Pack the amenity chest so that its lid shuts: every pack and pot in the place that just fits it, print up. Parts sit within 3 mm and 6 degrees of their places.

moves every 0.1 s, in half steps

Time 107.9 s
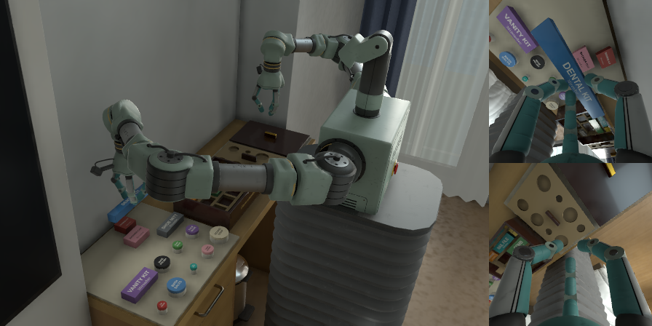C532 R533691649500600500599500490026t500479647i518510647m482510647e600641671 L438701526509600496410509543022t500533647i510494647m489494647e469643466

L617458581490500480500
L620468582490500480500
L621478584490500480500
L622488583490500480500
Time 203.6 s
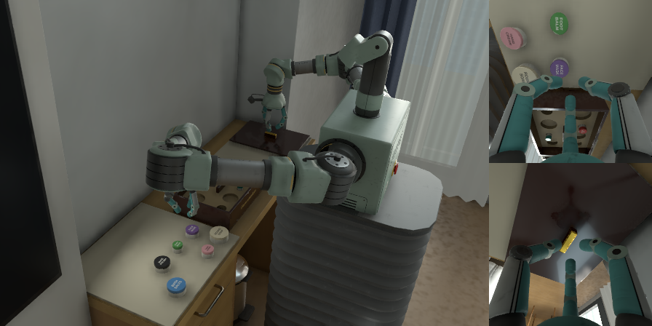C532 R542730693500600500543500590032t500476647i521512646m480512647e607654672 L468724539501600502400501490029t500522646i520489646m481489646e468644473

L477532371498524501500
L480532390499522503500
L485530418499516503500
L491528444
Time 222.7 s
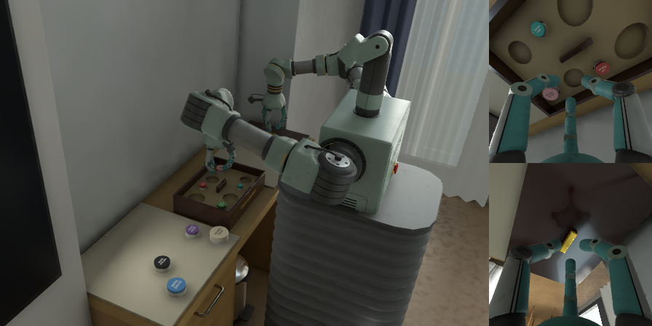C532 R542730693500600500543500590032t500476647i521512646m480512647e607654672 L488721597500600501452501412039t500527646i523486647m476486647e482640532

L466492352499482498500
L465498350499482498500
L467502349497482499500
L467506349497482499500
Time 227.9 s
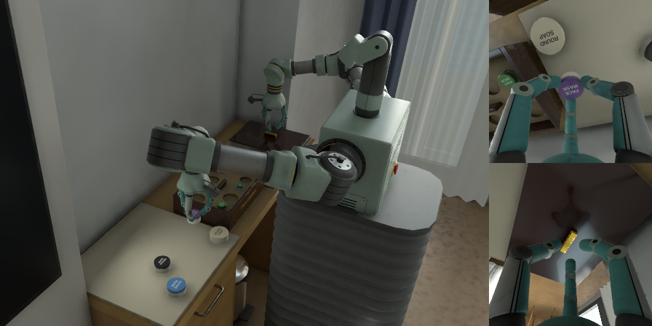C532 R542730693500600500543500590032t500476647i521512646m480512647e607654672 L476724541501600500476500403035t500526646i522488646m478488646e469634478

L555448582
L564456596
L571468606
L574478611
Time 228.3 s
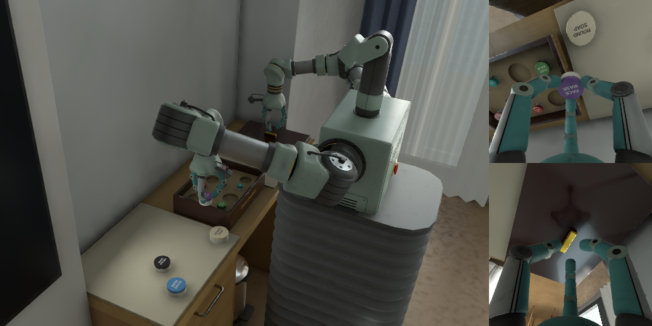C532 R542730693500600500543500590032t500476647i521512646m480512647e607654672 L484717555501600499476500403035t500526646i522488646m478488646e471628493

L575486615
L575494615
L578500615
L578506615
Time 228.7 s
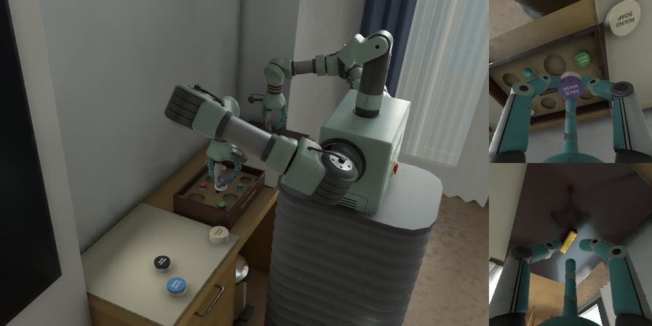C532 R542730693500600500543500590032t500476647i521512646m480512647e607654672 L495716573501600499476499403035t500526646i522488646m478488646e476626513

L577512614
L575518613
L571524606
L564530596
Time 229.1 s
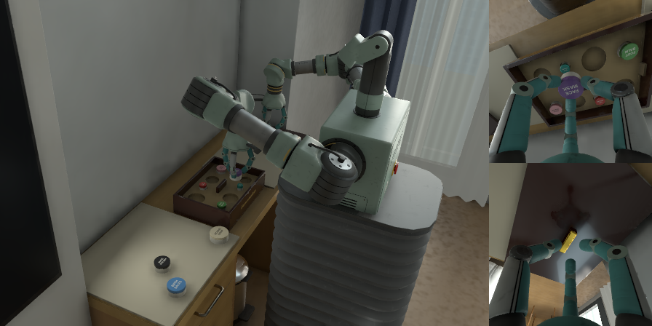C532 R542730693500600500543500590032t500476647i521512646m480512647e607654672 L507719591501600499476499403035t500526646i522488646m478488646e484630531

L553534577
L539538557
L526536534
L514528515
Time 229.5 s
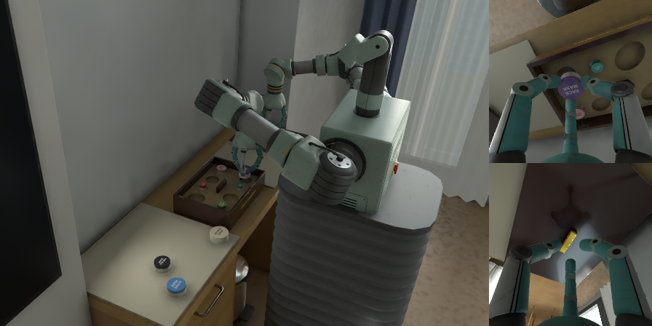C532 R542730693500600500543500590032t500476647i521512646m480512647e607654672 L514725602501600499476499403035t500526646i522488646m478488646e490636542

L506518504
hold
hold
hold
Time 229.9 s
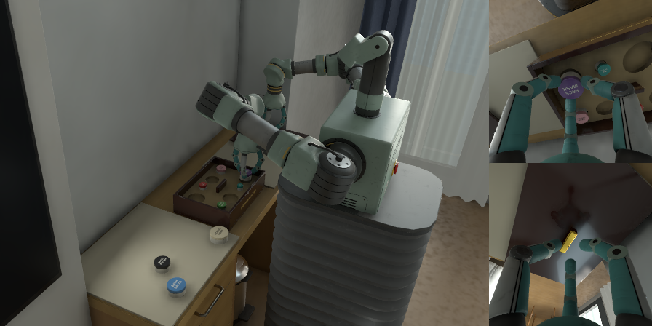C532 R542730693500600500543500590032t500476647i521512646m480512647e607654672 L514727602501600500476500403035t500526646i522488646m478488646e491638543

hold
L501502497503500501500
L503506496
L503510496
L503510496503500501500
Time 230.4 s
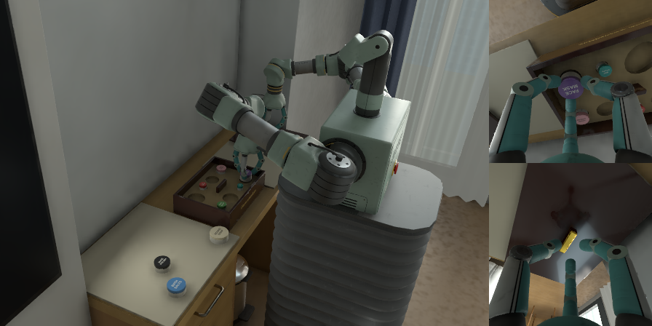C532 R542730693500600500543500590032t500476647i521512646m480512647e607654672 L515728602501600500476501403035t500526646i522488646m478488646e491638543

L501510497
L501510497
L501510497
L501510497
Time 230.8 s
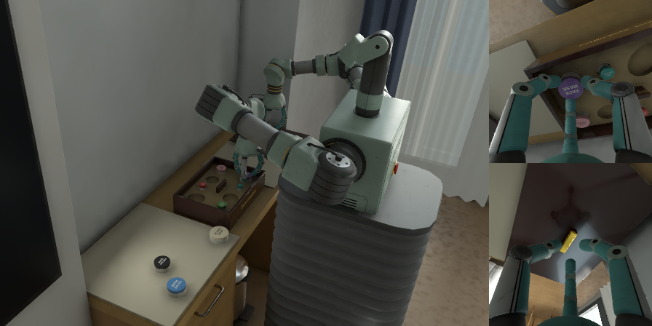C532 R542730693500600500543500590032t500476647i521512646m480512647e607654672 L515730602500600501476501403035t500526646i522488646m478488646e490640543

hold
L501504497
hold
hold
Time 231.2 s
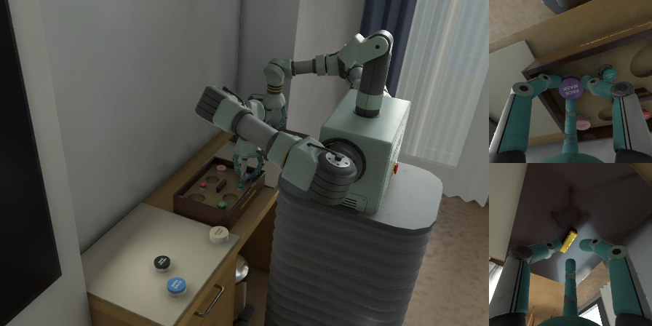C532 R542730693500600500543500590032t500476647i521512646m480512647e607654672 L515732603500600501476501403035t500526646i522488646m478488646e490640543

hold
Lt500494498i492505497m510504497
Lt500498499i497502499m503501499
Lt500501500i501500500m499500500
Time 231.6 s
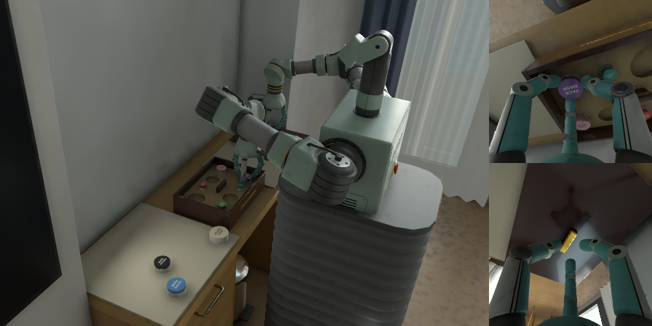C532 R542730693500600500543500590032t500476647i521512646m480512647e607654672 L515732603500600501476501403036t500526646i522488647m477487647e490641543

Lt500502500i502499500m498499500
Lt500503500i502499500m498499500
Lt500502500
L501496497t500501500
L500486496i502499500m499499500
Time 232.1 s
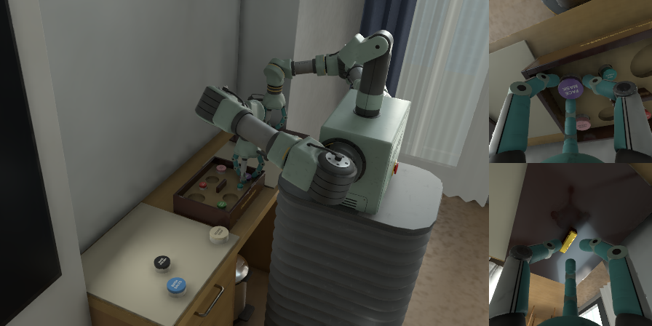C532 R542730693500600500543500590032t500476647i521512646m480512647e607654672 L515732603500600501476501403041t500529646i524487647m475486647e490641543

L499474494
L492456484i501499500
L484446468500502500500t500501501
L467444441500506500500i500499500
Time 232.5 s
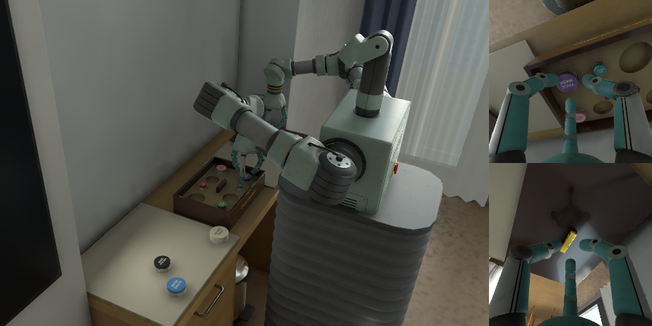C532 R542730693500600500543500590032t500476647i521512646m480512647e607654672 L513726600500600501476501403043t500530647i526486647m474485647e489637541

L453452412500512500500
L437464388500516500500
L431476376500518500500
L427486368498520501500
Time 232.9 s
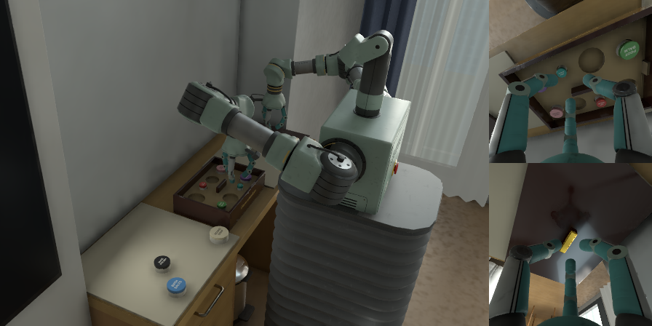C532 R541730693500600500543500590032t500476647i521512646m480512647e607654672 L504720584500600502468502405044t500530647i526485647m474485647e481631526

L427494367498520501500e445496373
L427498367498520501500e452500368
L427502367500520500500
L426504365500520500500
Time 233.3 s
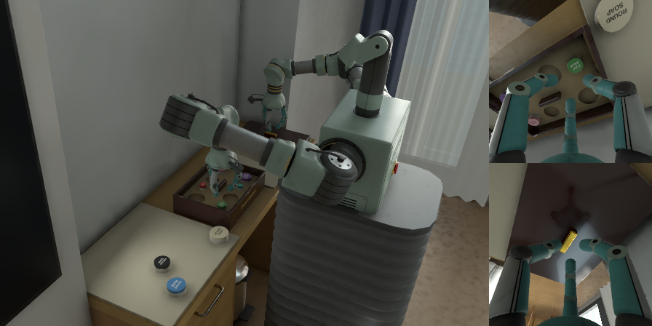C532 R542730693500600500543500590032t500476647i521512646m480512647e607654672 L492720564500600501458501409044t500530647i526485647m474485647e473631506

L426508365498522501500
L426510365498522501500
L427512367498522501500
L427514367498520501500
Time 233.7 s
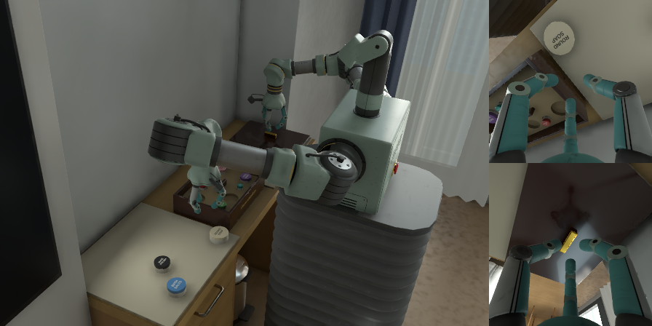C532 R542730693500600500543500590032t500476647i521512646m480512647e607654672 L480722544500600501448501415044t500530647i526485647m474485647e469634483

L427516367498520501500
L427518367500522500500
L427520367500522500500
L427522368500522500500
